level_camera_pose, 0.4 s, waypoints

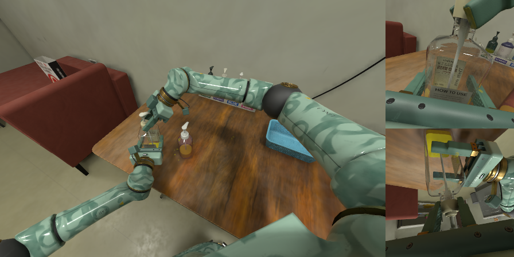R -174 374 358, -67 70 -24, 34 1 -94, 31. L -174 476 371, -2 12 99, 100 2 2, 72. Base. Head -20 48. Camera 557, 0 74 67, 100 0 0
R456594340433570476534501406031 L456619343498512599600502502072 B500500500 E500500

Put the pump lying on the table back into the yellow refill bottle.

R456594340434571476534500406024 L456619343498512599600502502066 E501500
